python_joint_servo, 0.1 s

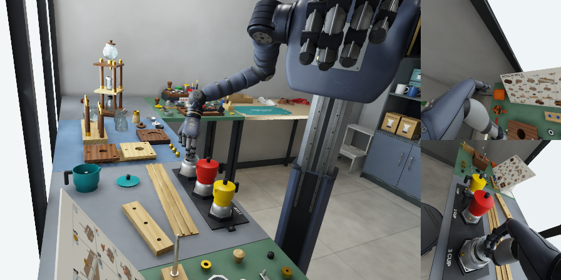R joints -62 11 43 109 88 -54 -81, 95 -435 106, 0 0 -100, 93 37 0, 2, tips 15 37 124, 24 54 126, 6 54 125, -10 41 57, -21 41 51. L joints 88 16 -63 84 51 -97 55, 629 40 536, 0 0 -100, -100 0 0, 96, tips 15 12 123, 21 -106 124, 4 -106 125, -13 -107 122, -28 -104 102. Torso joints 899. Base. Camera 949 86 538, -83 -43 -35, -50 86 11
right.servo_j([-1.079, 0.196, 0.757, 1.903, 1.529, -0.942, -1.420])
right.gripper.move(0.002)
right.move_thumb(0.015, 0.037, 0.124)
right.move_index(0.024, 0.054, 0.126)
right.move_middle(0.006, 0.054, 0.125)
right.move_ring(-0.010, 0.041, 0.057)
right.move_little(-0.021, 0.041, 0.051)
left.servo_j([1.532, 0.283, -1.095, 1.458, 0.889, -1.701, 0.968])
left.gripper.move(0.096)
left.move_thumb(0.015, 0.012, 0.123)
left.move_index(0.021, -0.106, 0.124)
left.move_middle(0.004, -0.106, 0.125)
left.move_ring(-0.013, -0.107, 0.122)
left.move_little(-0.028, -0.104, 0.102)
torso.move(0.899)
base.move(0.000, 0.000, 0.000)

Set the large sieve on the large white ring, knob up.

right.servo_j([-1.080, 0.192, 0.756, 1.891, 1.538, -0.945, -1.447])
right.gripper.move(0.000)
right.move_thumb(0.017, 0.048, 0.120)
right.move_index(0.022, 0.046, 0.123)
right.move_middle(0.006, 0.050, 0.123)
right.move_ring(-0.010, 0.043, 0.056)
right.move_little(-0.021, 0.040, 0.051)
